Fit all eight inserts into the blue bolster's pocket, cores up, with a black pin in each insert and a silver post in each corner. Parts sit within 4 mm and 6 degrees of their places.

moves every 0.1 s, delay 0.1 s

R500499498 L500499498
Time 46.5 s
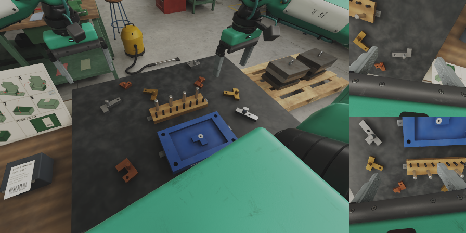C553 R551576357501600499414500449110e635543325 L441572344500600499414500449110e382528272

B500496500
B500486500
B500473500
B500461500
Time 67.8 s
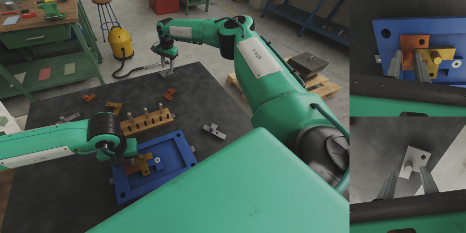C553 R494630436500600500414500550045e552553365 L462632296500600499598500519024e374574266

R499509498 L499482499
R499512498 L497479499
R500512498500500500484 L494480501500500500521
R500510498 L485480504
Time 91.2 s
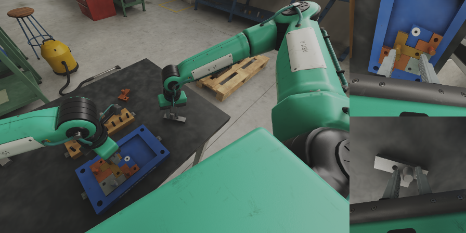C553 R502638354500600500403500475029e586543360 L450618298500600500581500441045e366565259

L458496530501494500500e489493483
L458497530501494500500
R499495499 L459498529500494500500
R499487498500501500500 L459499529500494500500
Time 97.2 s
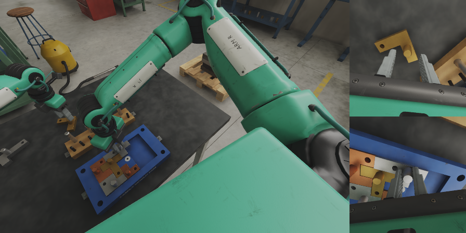C553 R452632311502600500534500594019e522536357 L388629346501600500595500468045e365567255

hold
R501498500499500500500
hold
hold
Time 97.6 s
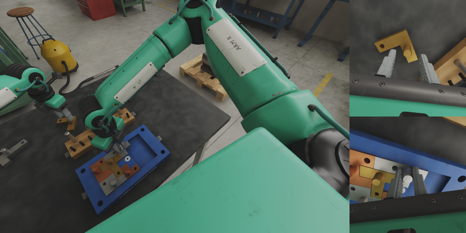C553 R452632311502600499534500594019e522536357 L388629346500600500595500468045e365567255

R501499499501500500510
R501499499501500500507
hold
hold
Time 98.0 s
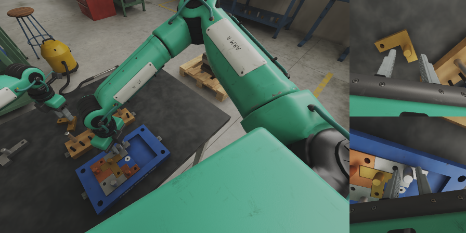C553 R452632311502600500534499594027e521536357 L388629346500600500595500468045e365567255

R502499500
R502490500
R501480500
R500474503500499501500e507486499
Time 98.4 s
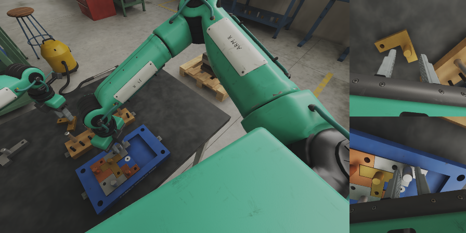C553 R452630312502600500534500594026e522535357 L388629346501600500595500468045e365567255

R499473510500498500519e510486500
R497477523500494500500e514492503
R494483536500490501500e516499505
R493488544500488500500 L501504500
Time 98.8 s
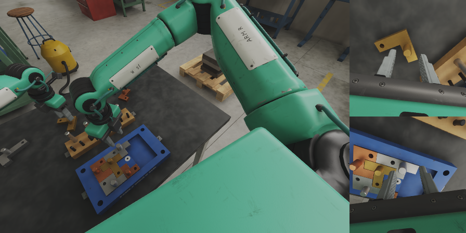C553 R451620317502600500529500596045e527529357 L388629346501600501595500468045e365567255

R493493547500487500500 L501511499
R493496548500487500500 L501513499
R492498549501486501500 L501513499500500500483
R492500549501486501500 L501511499
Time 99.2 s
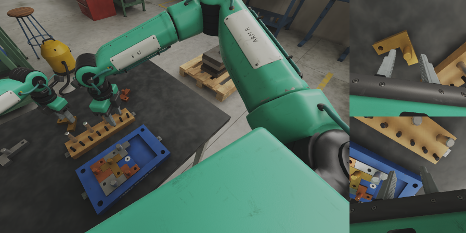C553 R447616338502600499510501599045e533532359 L388633346500600500595500468045e365569255

R493501549500486501500 L500508499
R493502548500486501500 L500504500
R493503548501486501500e491511500 L501502499500499500472
R492505547501486500500
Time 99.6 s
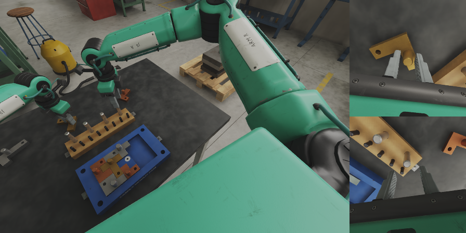C553 R444617360501600499489501599045e534538361 L388637346501600500595500467028e365571255

R492506547501486500500
R493509545501487501500
R493512542501488501500 L501498499
R494515534501490501500 L501492499500501501500
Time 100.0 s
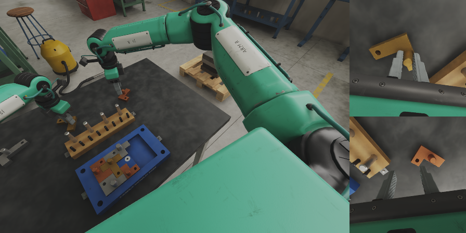C553 R440620381501600499468501595045e529544360 L388637346501600500595500468018e365570255

R496517525501493501500 L502483499
R498515515501496500500 L504469498500506500500
R500513506 L508458495500513500500
R501508501 L514458492500521500500
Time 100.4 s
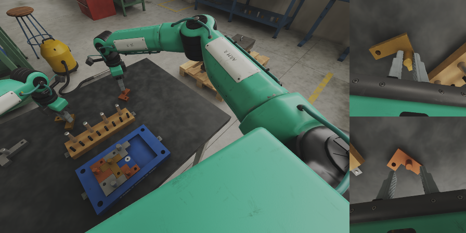C553 R438628393500600499457501590045e523551358 L389631345500600500593500464018e365567254

L520463490500528500500
L527468487500531500500e499485500
L531474484500531500500e499487499
L534480482500531500500e500490501
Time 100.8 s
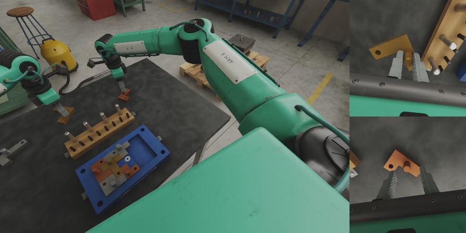C553 R438630394501600499457501590045e522553358 L397615341500600500572500431018e363560253

L536486480500532500500
L537490480500532500500
L537492481500531500500
L538496480500531500500
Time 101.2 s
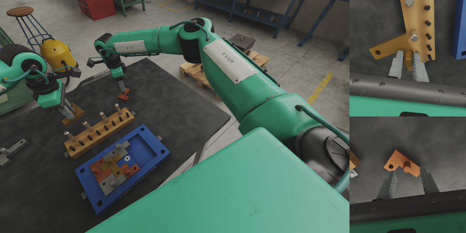C553 R437629394500600500457501590045e522552358 L412608333500600500531500405018e363556252

L538498480500531500500
L538499480500531500500
L538501480500532500500
L537502480500531500500
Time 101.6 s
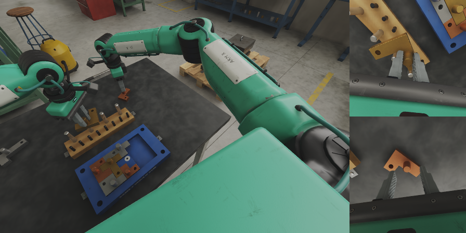C553 R437629394500600500457501590045e522552358 L428608324500600500483500401018e365556256

L538503480500531500500
L537503480500531500500
L537504480500531500500e511500515
L536505481500531500500
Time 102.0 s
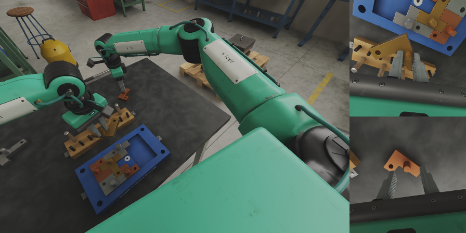C553 R437629394500600500457501590045e522552358 L444610315500600500438500421018e369558261

L536507480500531500500
L536510480500531500500
L535512482500529500500
L530515483500522499500
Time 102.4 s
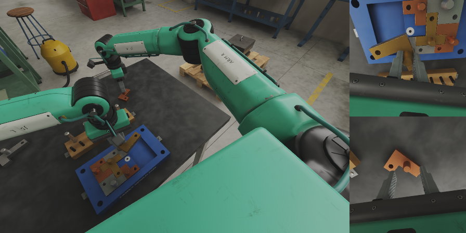C553 R437630394500600500457501590045e521553358 L460615307499600500409499459018e375560269

L523518487500514499500
L513517492500507500500
L506514496
L502507498
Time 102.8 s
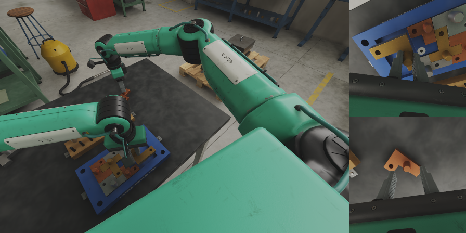C553 R437630394500600500457501590045e521553358 L470623301499600500402499482018e381565275

hold
L500498499
hold
hold
hold
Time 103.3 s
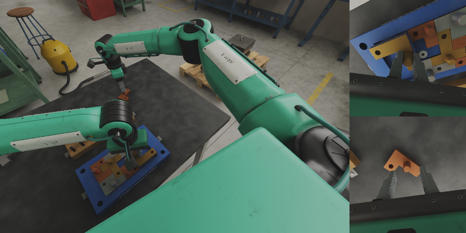C553 R437630394500600500457501590045e521553358 L470626301500600500402500482018e382567275

hold
R500498498 L500498498
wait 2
L500497499
hold
L500498499
L500500499
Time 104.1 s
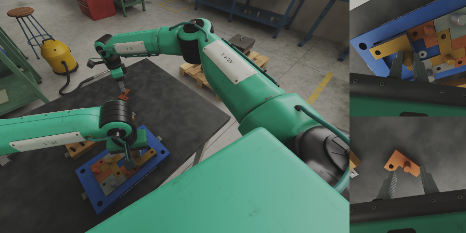C553 R437630394500600500457501590045e521553358 L470626301500600500402500482018e381567275

L501501499
L501501499
L501500499
L500500499
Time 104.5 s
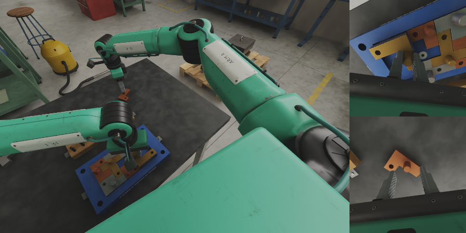C553 R437630394500600500457501590045e521553358 L470627301500600500402500482018e381567275

L500500499
L500500498
L500500498
L500500499
